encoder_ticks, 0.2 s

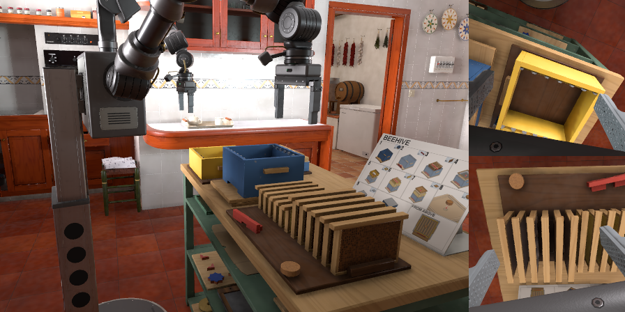R joints -12 133 -13 86 -64 44 92, 378 -662 378, 1 1 -100, -8 100 1, 110. L joints 127 18 -100 131 -67 27 -155, 372 108 325, 0 0 -100, 0 100 0, 110. Torso joints 826. Base. Camera -128 -1323 470, 45 86 -23, 89 -46 1
1913,3563,1902,3028,1324,2550,3097,110,3492,2249,906,3536,1286,2357,290,110,826,0,0,2048

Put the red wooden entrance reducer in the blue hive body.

1964,3540,1857,3048,1318,2529,3009,110,3491,2249,905,3536,1286,2356,290,110,826,0,0,2048
